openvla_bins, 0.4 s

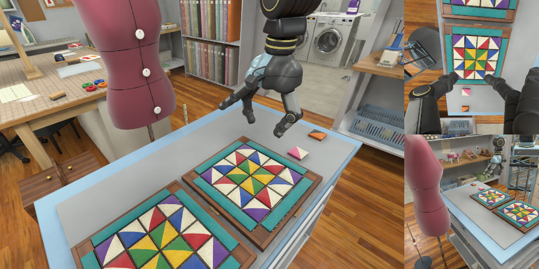R 162 -32 530, 2 80 60, -67 -44 60, 59, tips 0 -42 176, 30 122 159, 0 40 179, -30 125 157. Base. Camera 563, -5 -81 -58

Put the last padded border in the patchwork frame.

110 98 124 125 131 124 99 128 128 128 128 128 128 128 128 128 128 128 128 128 128 128
